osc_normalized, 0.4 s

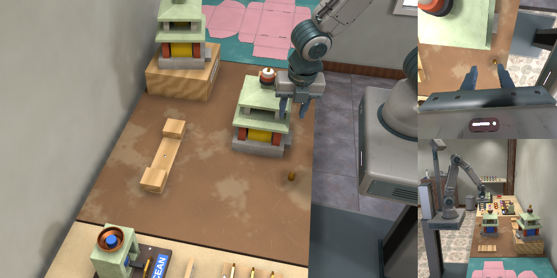R 369 96 212, 4 -7 -100, -97 -23 -2, 41. Base. Camera 383 860 873, 18 -67 -72, -96 -26 0

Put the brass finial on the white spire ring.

[-0.136, 0.167, -0.269, -0.297, -0.046, 0.104, 0.25, 0.000, 0.000, 0.000]
